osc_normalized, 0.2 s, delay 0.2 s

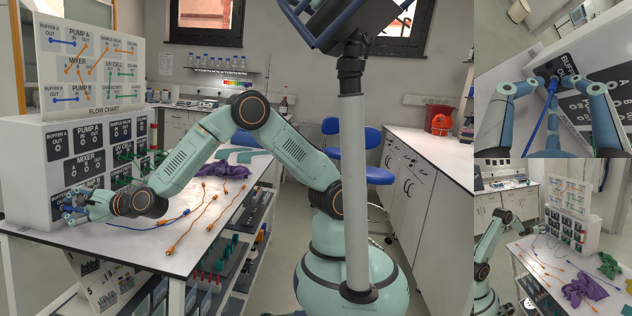R 657 290 64, 97 3 -24, 14 -87 48, 32, tips 0 -24 146, 21 12 147, -21 12 147. Base. Camera 10 928 455, 27 -93 -25, -95 -29 8

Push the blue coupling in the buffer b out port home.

[0.002, -0.001, -0.002, 0.000, 0.000, 0.000, 0.55, 0.000, 0.000, 0.000, 0.000, 0.000, 0.000, 0.000, 0.000, 0.000, 0.000, 0.000, 0.000]
